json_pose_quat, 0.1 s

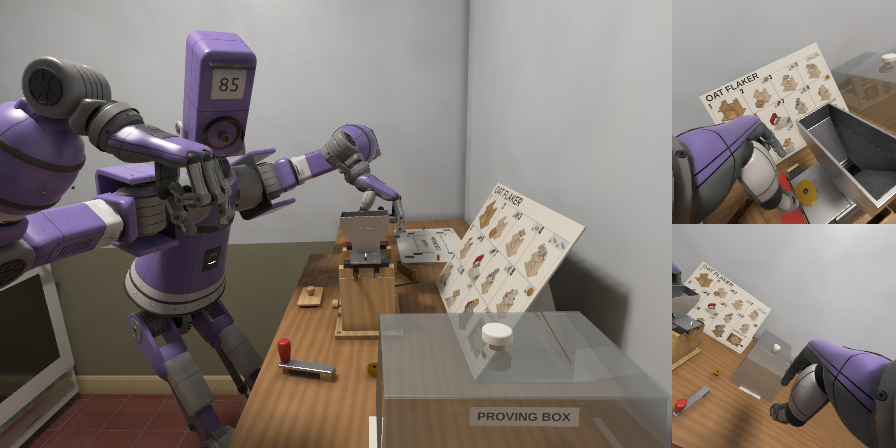R 486 -340 320, 19 9 -98, 89 41 21, 17, tips 15 24 124, 15 69 125, 7 43 74, -10 40 66. L 492 130 184, 9 -21 -97, -93 -37 0, 36, tips 11 -10 124, 16 -78 126, 6 -43 74, -10 -40 66. Base. Camera 912 -657 437, -55 79 -25, 83 56 -6
{"right": {"position": [0.486, -0.340, 0.320], "rotation": [0.056, 0.535, 0.839, 0.087], "gripper": 0.017, "thumb": [0.015, 0.024, 0.124], "index": [0.015, 0.069, 0.125], "middle": [0.007, 0.043, 0.074], "ring": [-0.010, 0.040, 0.066]}, "left": {"position": [0.492, 0.130, 0.184], "rotation": [0.065, 0.821, -0.559, 0.097], "gripper": 0.036, "thumb": [0.011, -0.010, 0.124], "index": [0.016, -0.078, 0.126], "middle": [0.006, -0.043, 0.074], "ring": [-0.010, -0.040, 0.066]}, "base": [0.000, 0.000, 0.000]}

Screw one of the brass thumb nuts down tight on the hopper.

{"right": {"position": [0.487, -0.340, 0.319], "rotation": [0.055, 0.535, 0.839, 0.087], "thumb": [0.015, 0.025, 0.124], "middle": [0.006, 0.043, 0.074], "ring": [-0.010, 0.040, 0.065]}, "left": {"position": [0.509, 0.121, 0.184], "rotation": [0.064, 0.820, -0.560, 0.098], "gripper": 0.027, "thumb": [0.015, -0.020, 0.124], "index": [0.016, -0.079, 0.126], "middle": [0.006, -0.044, 0.073]}}
